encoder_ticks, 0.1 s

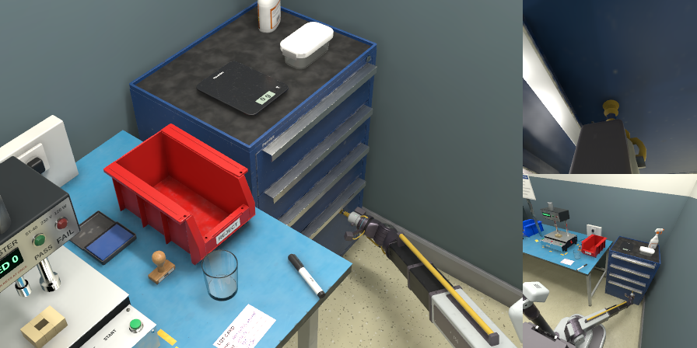R joints 35 70 140 140 116 -40 -38, 827 -410 310, 100 0 0, 0 -9 -100, 40. Torso joints 72. Camera -80 1001 2086, 48 -54 -69, -77 -64 -4
2447,2843,140,140,3371,1596,1619,40,72

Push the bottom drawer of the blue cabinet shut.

2464,2837,128,128,3357,1582,1626,40,72
